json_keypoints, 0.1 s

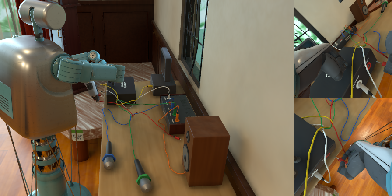R 412 45 49, 57 27 -77, -47 -67 -58, 0, tips 17 36 106, 19 56 108, 7 45 63. L 521 24 99, 0 -28 -96, -34 90 -26, 0, tips 21 -44 80, 17 -47 124, 7 -44 75. Base. Camera -547 -1258 862, 65 61 -46, 68 -73 1
{"right": {"points": [343.3, 13.1, 141.9, 416.6, 52.1, 54.7, 407.3, 38.7, 43.2], "thumb": [16.6, 35.7, 105.5], "index": [18.8, 55.7, 108.0], "middle": [6.6, 44.7, 62.9]}, "left": {"points": [520.8, 57.3, 214.4, 517.1, 33.3, 96.5, 524.0, 15.2, 101.7], "thumb": [20.9, -44.1, 80.4], "index": [17.4, -46.8, 124.2], "middle": [6.5, -43.8, 74.8]}, "base": [0.0, 0.0, 0.000]}

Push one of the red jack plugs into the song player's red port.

{"right": {"points": [349.0, 15.2, 123.2, 425.0, 61.6, 42.2, 416.2, 49.1, 29.2], "thumb": [19.8, 54.0, 94.7], "index": [22.6, 38.2, 96.0], "middle": [6.6, 44.7, 62.8]}, "left": {"points": [519.6, 57.4, 214.4, 516.4, 33.9, 96.4, 523.2, 15.8, 101.5], "thumb": [21.3, -44.2, 79.8], "index": [17.1, -48.3, 124.9], "middle": [6.6, -43.8, 74.6]}, "base": [0.0, -0.1, 0.000]}
